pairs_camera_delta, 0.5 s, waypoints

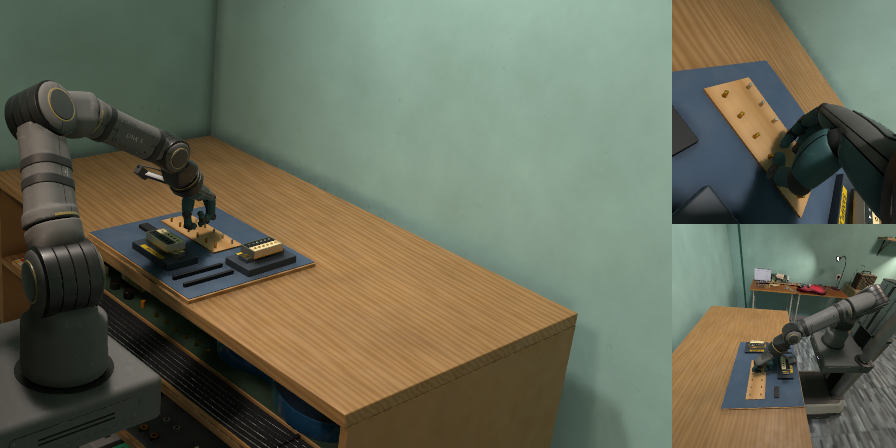R -273 10 2021, -10 92 38, 58 -26 77, 2, tips 15 29 91, 15 50 91, 5 37 63. Base. Camera 843, 10 -92 -38

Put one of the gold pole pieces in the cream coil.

position x=-1 y=+12 z=+6 rotation rx=+0.1 ry=+1.4 rz=+0.2 grip=+1 thumb thumb_x=+0 thumb_y=+1 thumb_z=+0 index index_x=+0 index_y=-1 index_z=+0 middle middle_x=+0 middle_y=+0 middle_z=+0 | base forward=+0 left=+0 turn_left=+0.0
